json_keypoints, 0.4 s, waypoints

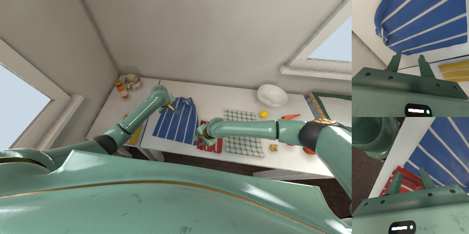R 341 -90 74, 3 27 -96, 72 67 21, 46. L 488 110 160, 36 -6 -93, -63 72 -30, 46. Base. Head 8 60. Camera 94 9 745, 50 7 -87, 14 -99 0
{"right": {"points": [337.4, -122.3, 189.5, 317.4, -112.4, 67.0, 364.8, -68.2, 80.8]}, "left": {"points": [443.8, 118.1, 271.9, 467.0, 133.9, 150.7, 508.2, 86.8, 170.2]}, "base": [0.0, 0.0, 0.000], "head": [0.140, 1.046]}

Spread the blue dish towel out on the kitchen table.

{"right": {"points": [336.4, -94.4, 183.8, 308.7, -90.8, 62.5, 371.2, -69.7, 66.9]}, "left": {"points": [398.0, 159.7, 225.1, 390.1, 171.2, 101.5, 448.7, 144.1, 112.6]}}
